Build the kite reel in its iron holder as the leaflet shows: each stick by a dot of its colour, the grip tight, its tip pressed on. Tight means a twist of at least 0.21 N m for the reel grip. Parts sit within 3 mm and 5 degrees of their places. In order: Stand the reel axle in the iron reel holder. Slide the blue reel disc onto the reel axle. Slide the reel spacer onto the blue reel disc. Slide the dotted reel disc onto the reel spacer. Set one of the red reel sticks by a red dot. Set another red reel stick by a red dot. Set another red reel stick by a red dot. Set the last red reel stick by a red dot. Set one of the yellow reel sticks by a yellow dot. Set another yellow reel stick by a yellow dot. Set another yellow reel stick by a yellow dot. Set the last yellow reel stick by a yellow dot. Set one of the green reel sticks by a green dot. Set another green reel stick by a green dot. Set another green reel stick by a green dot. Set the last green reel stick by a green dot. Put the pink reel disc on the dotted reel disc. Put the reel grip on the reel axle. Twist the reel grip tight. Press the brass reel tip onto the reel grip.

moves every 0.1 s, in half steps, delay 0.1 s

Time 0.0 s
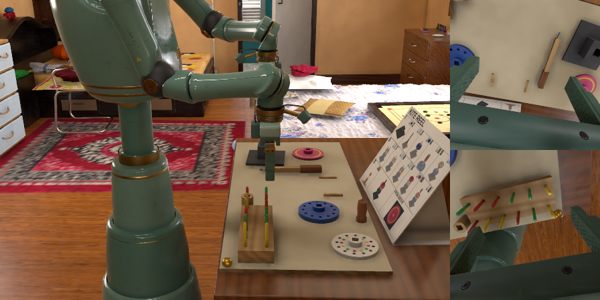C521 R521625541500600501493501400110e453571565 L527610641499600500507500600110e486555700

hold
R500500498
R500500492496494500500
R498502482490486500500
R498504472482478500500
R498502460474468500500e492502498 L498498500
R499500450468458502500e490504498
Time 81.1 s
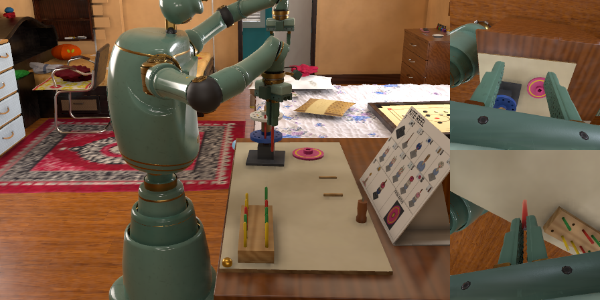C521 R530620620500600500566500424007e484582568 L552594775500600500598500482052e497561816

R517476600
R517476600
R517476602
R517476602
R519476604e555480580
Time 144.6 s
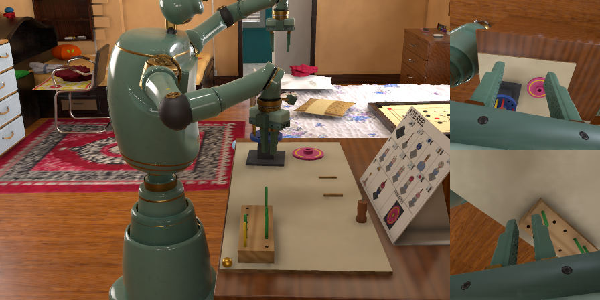C521 R525635594500600500577500436023e461591559 L552594775500600499598500482052e497561816

R467518396
R467518396500496500503
R467518396500494500500
R467518396
R467518398498496498500
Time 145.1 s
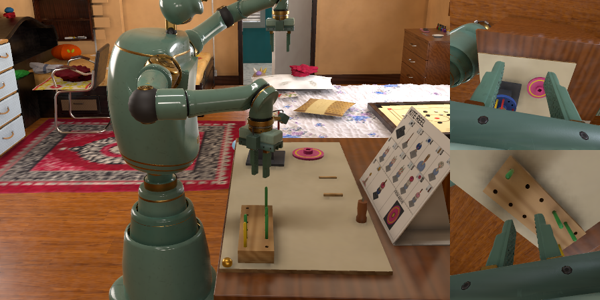C521 R517640565500600500580500440025e444585557 L552594775500600499598500482052e497561816

R467518396498496498500
R467518398500496500500
R469518402500494500500
R473516418
R479516438498498500500
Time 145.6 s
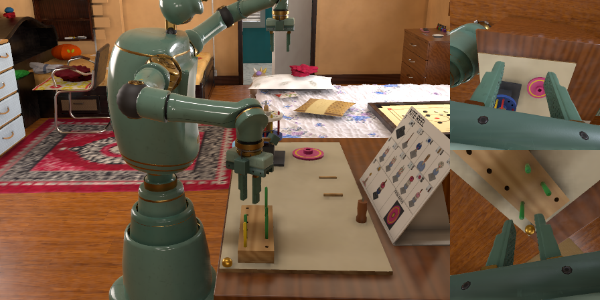C521 R508646538501600501582500443025e439582557 L552593775500600499598500482052e497561816

R490516466
R496516488
R500512498
hold
R500502502
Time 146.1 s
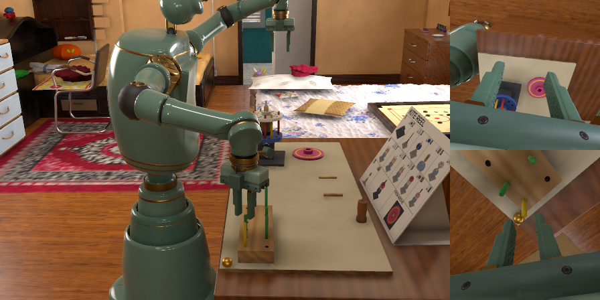C521 R505650528500600500583500444025e439583557 L552594775500600499598500482052e497561816

R500500502
hold
hold
R500516502500498500500
R500532502
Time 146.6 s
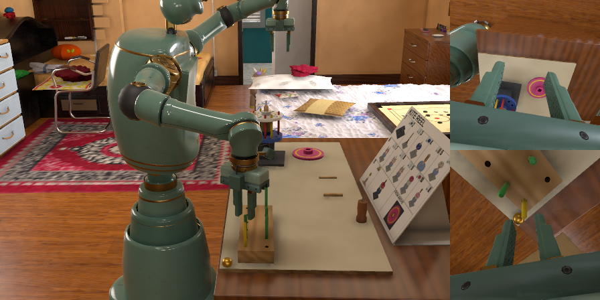C521 R506650529501600500583499444025e439583557 L552594775500600500598500482052e497561816

R498534500
R498524500
R498512500
hold
hold
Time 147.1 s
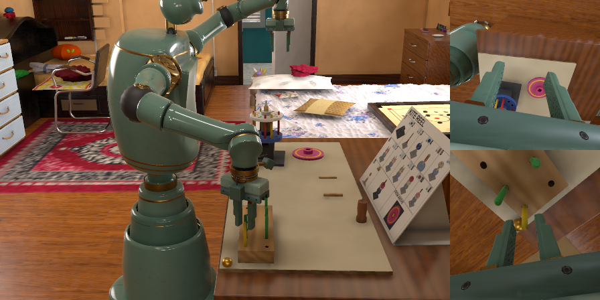C521 R505657529500600500583500445025e441584557 L552594775500600500598500482052e497561816

R500500500500500500475
hold
hold
R498498500
R498494500
R500474500
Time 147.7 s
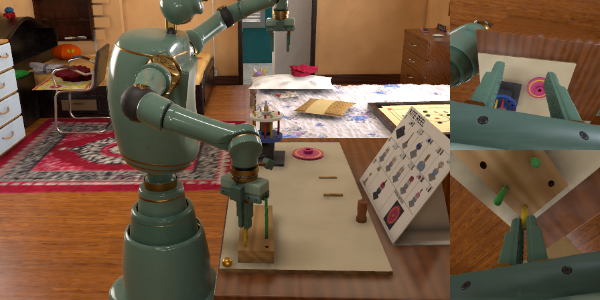C521 R505657529500600500583500445006e441584557 L552594775500600500598500482052e497561816

R500452500
R498430502
R500416502
R500404504
R502398510
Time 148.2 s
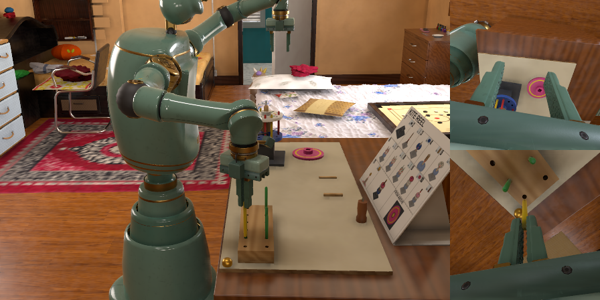C521 R506640529501600500583499445006e438582557 L552593775500600500598500482052e497561816

R510408536
R519424564500498500500
R525452586500496502500
R527474598502494502500
R529486604502494500500
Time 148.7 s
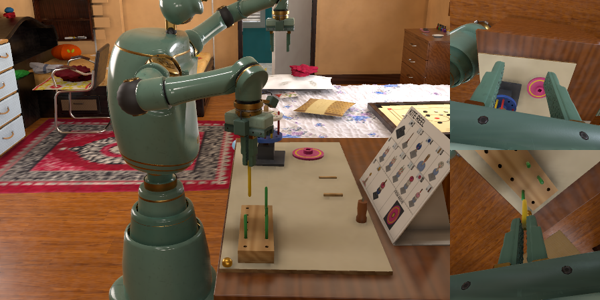C521 R510621544500600499584499446006e439580558 L552594775500600500598500482052e497561816

R531490608502496500500
R529490608502496502500
R531490610502494502500
R531488608502494500500e560522501
R529488608502496500500e566514507
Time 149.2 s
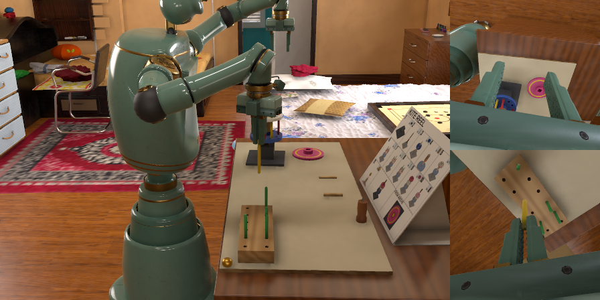C521 R518617572500600499587499450006e449585557 L552594775500600500598500482052e497561816

R527488608502496500500e570506511
R527490610502494500500e574496515
R527488608502494500500e574482519
R527486608502496500500e574474523
R525486608502496500500e578472531
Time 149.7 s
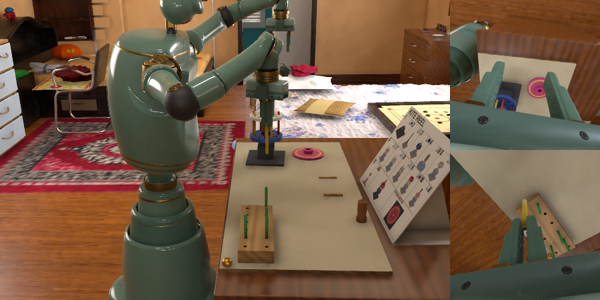C521 R525614601500600499589499454006e468586561 L552594775500600500598500482052e497561816

R523486608502494500500e576466537
R521486610502494500500e576464543
R521486610
R521488610502496500500
R521488610502494500500
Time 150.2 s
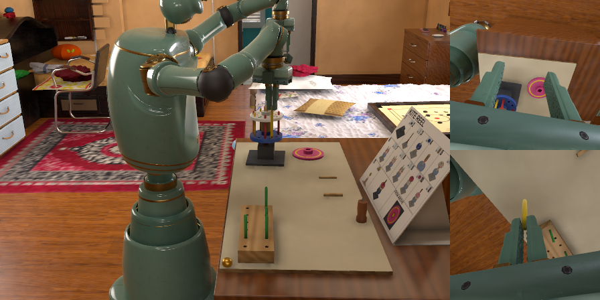C521 R531611630500600499591500458006e489577572 L552594775500600500598500482052e497561816

R517488610502494500500
R517486608502496498500
R517486608502496498500e563488583
R515488610502496500500
R515488610502494500500
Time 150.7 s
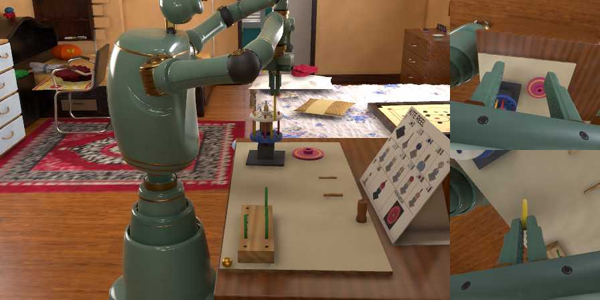C521 R536607659500600499592500462006e507570592 L552594775500600500598500482052e497561816

R515486610502494498500
R515488610502496498500
R515488610502496498500e529492602
R515492608502494500500e523500604
R513500602e515504596
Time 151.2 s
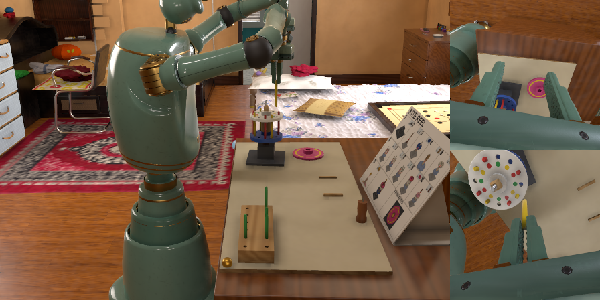C521 R539604688500600499594500466006e518566618 L552594775500600500598500482052e497561816

R511520574502496498500e511520566
R506534542
R502534516
R500522504
R500510500
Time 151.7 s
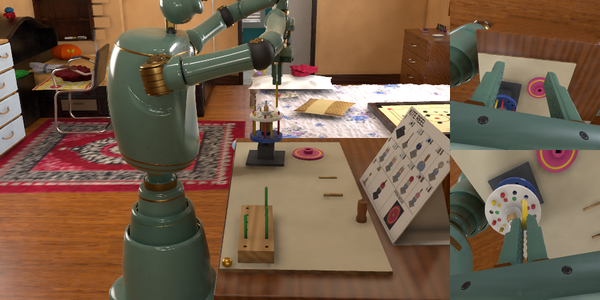C521 R541610702500600499595500468006e521570634 L552594775500600500598500482052e497561816

R500506500
hold
hold
hold
R500506498
R502516496
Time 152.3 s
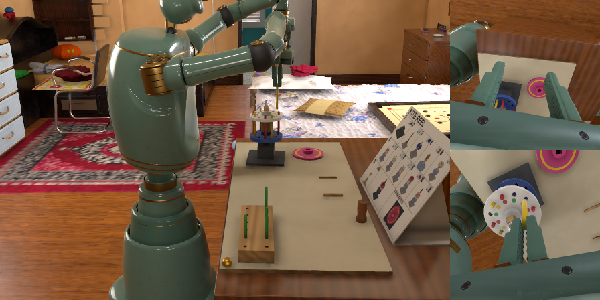C521 R542611702500600500595500468006e521571634 L552594775500600499598500482052e497561816

R502520498
R500518498
R498518500
R498522500
R498538500
